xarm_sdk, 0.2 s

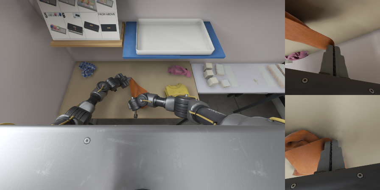R 434 54 776, 34 4 -94, -24 97 -4, 2. L 639 115 852, 64 -45 -62, 73 59 33, 2. Base. Head 0 64. Camera 112 0 1617, 44 0 -90, 0 -100 0
right.set_servo_cartesian([434.1, 54.1, 775.9, -177.5, 19.8, -165.2])
right.set_gripper_position(14)
left.set_servo_cartesian([639.2, 115.5, 852.3, 151.6, 45.4, 107.7])
left.set_gripper_position(14)
base.move(0.0, 0.0, 0.0)
head.move(0.1, 63.9)

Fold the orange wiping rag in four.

right.set_servo_cartesian([433.2, 54.1, 773.7, -178.0, 20.0, -165.4])
right.set_gripper_position(38)
left.set_servo_cartesian([639.5, 115.7, 852.1, 151.7, 45.4, 107.9])
left.set_gripper_position(0)
base.move(-0.1, 0.0, 0.0)
